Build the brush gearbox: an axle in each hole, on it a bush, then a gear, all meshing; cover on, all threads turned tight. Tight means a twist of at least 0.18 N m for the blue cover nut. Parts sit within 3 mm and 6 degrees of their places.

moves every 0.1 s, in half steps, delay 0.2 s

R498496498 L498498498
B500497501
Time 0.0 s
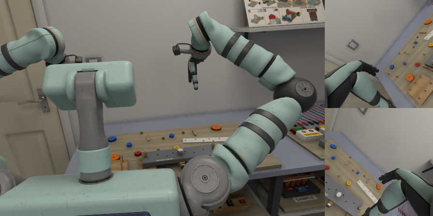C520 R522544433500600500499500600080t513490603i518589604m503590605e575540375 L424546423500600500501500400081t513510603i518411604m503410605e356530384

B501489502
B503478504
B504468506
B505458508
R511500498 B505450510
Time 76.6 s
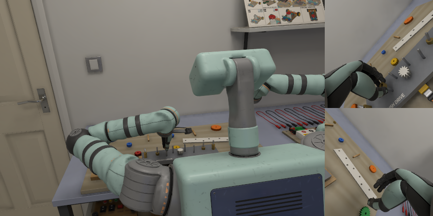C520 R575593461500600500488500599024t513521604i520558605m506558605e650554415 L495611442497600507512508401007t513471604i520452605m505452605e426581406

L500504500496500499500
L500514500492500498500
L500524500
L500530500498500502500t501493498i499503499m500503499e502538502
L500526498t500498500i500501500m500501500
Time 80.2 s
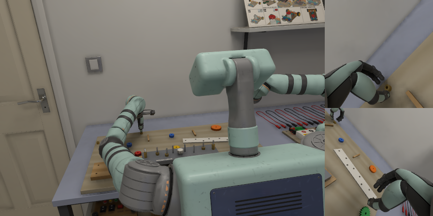C520 R575593461500600500488500599024t513521604i520558605m506558605e650554415 L463624513500600500512500401025t512480604i520443605m505442605e446597420

L501510496t500496500i500504500m500506499
L501502496t500497500i500504500m500505500
Lt500496500i500505500
Lt500496500i500505500m500504500
Lt500496500i500505500m500505500
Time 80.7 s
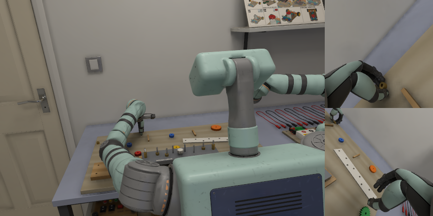C520 R575593461500600500488500599024t513521604i520558605m506558605e650554415 L463628513500600500512500401014t512475604i520448605m505449605e446599419

Li499505500m500505500
Lt501497500i499501500m500500499
L498496498t501493498i499502499m500501499
L502480492t502488497i499504498m500503498
L508460481t501487496i499505498m500504498
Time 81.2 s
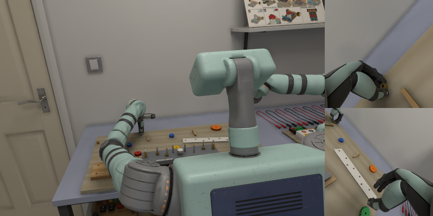C520 R575593461500600500488500599024t513521604i520558605m506558605e650554415 L463628513500600500512500401009t512475605i520453606m505453606e446599419

L525450450500502500500t501489497i499506498
L541450421500504500500t501489497i498508497m500505498
L548456406500504500500
L551464402498504500500
L554470401498504500500
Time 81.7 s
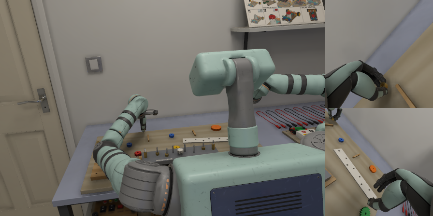C520 R575593461500600500488500599024t513521604i520558605m506558605e650554415 L468619504500600501510501401007t512472604i521452606m505453605e440599416

L554470401498506500500
L552470401
L551470402496504499500
L554468401496506499500
L554468401
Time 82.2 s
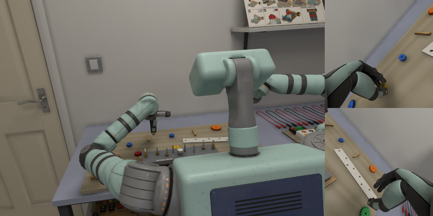C520 R575593461500600500488500599024t513521604i520558605m506558605e650554415 L483611478499600502507502400007t512472605i520452606m505454605e431597410

L554474401498504500500
L551482404498504500500e505458507
L535500430
L520516461
L510514484t503491497m500503499
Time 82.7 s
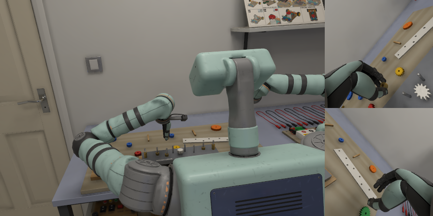C520 R575593461500600500488500599024t513521604i520558605m506558605e650553415 L497605452499600501503501400007t512472605i520452606m505454605e429585409

L501504494498502500500t503492498i499507498m500502499
hold
L501496496t502492498
L503496496500500498500
L504500499503500495500
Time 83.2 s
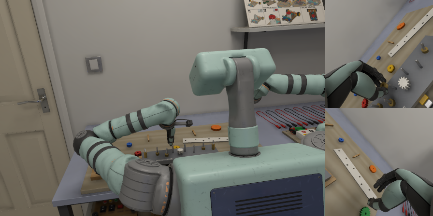C520 R575593461500600500488500599024t513521604i520558605m506558605e650553415 L500608447499600500502500400007t513472605i521452606m505454605e430584410

L506506501506500491500
L504510501
L502510498
L501506496
hold
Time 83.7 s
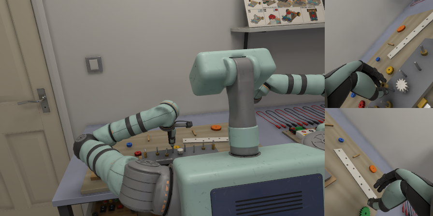C520 R575593461500600500488500599024t513521604i520558605m506558605e650553415 L501609447504600503502503400007t513473605i521452606m505454605e429588409

hold
L500504498
L500514500
L500524500
L500530498t501494498i498505498m500501500
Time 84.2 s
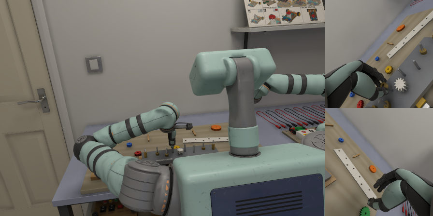C520 R575593461500600500488500599024t513521604i520558605m506558605e650553415 L501611447504600503502503400007t513473605i521452606m505454605e429589409

L498526498t500498500i499502500
L498518498t500501500i500499500m500499500e501530496
L500508498t500501500i500499500
L500500498t500502500i500498500m500498500
Lt500503500i500498500m500497500
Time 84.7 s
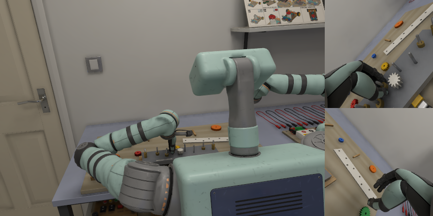C520 R575593461500600500488500599024t513521604i520558605m506558605e650553415 L501618447504600503502503400009t512474605i521451606m505454605e429596408

L500496498t501506500i500493499m500492500
L500480498t501509500i499492499m500491500
L494460501
L473442511500496500500t500501500i499497500m500496500
L448436524500490500500t500498500
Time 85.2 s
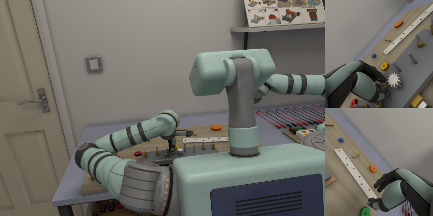C520 R575593461500600500488500599024t513521604i520558605m506558605e650554415 L501617448504600503502503400021t513479605i521445605m505446605e429595408

L427460536500490500500e468492469
L414488541500490502500e469522463
L407506546500490502500
L407512546500490502500
L409514544500490502500
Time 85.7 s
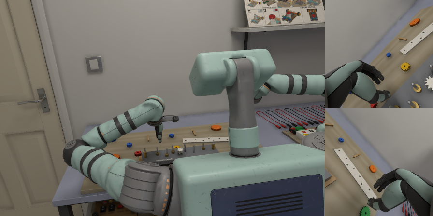C520 R575593461500600500488500599024t513521604i520558605m506558605e650554415 L486607455504600502509502400025t513480605i520442605m505442605e422590402

L409514544500488502500
L409514546500488502500
L409514546502490502500e497526487
L409514546502490502500
L409514546500490502500
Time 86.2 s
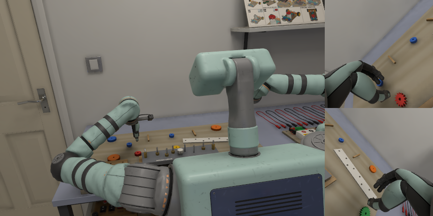C520 R575593461500600500488500599024t513521604i520558605m506558605e650554415 L460611468503600501519500402025t513480605i520442605m505442605e417595393

L409514544499488504500
L409514544501488504500
L410514547502490502500
L410516547500490502500
L413518545500490502500
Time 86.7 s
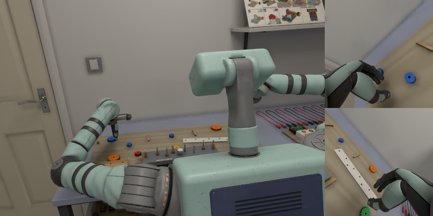C520 R575593461500600500488500599024t513521604i520558605m506558605e650554415 L434615480502600500528500404025t513480605i520442605m505442605e417598392

L420522542501490504500
L440524530501492504500
L466522517
L486512507
L498502502
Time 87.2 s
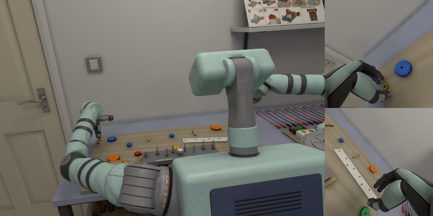C520 R575593461500600500488500599024t513521604i520558605m506558605e650554415 L411621491501600499536499407025t513480605i520442605m505442605e421598398

hold
hold
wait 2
L505496497
hold
hold
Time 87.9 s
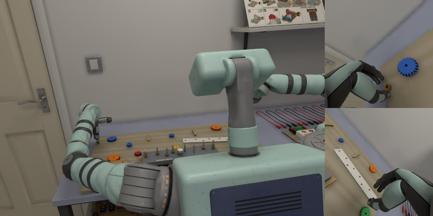C520 R575593461500600500488500599024t513521604i520558605m506558605e650554415 L409623493500600500537500407025t513480605i520442605m505442605e422599399

hold
L498506500
L498516500t500496500i500503500m500503500
L500520500t500494500i500505500m500505500
L500518498i500505500
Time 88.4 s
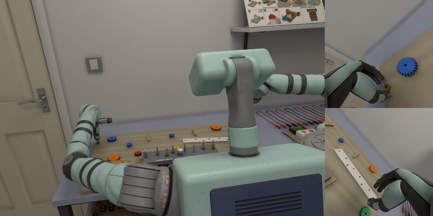C520 R575593461500600500488500599024t513521604i520558605m506558605e650554415 L409625493500600500536500407025t513479605i520442605m505442605e422599399

Lt499494500i500506500m500505500
L503500496t499495500i500506500m500505500
Lt500494500i500506500m500505500
L500498498t500499500i500501500m500505500
Lt500496499i500503499m500501500
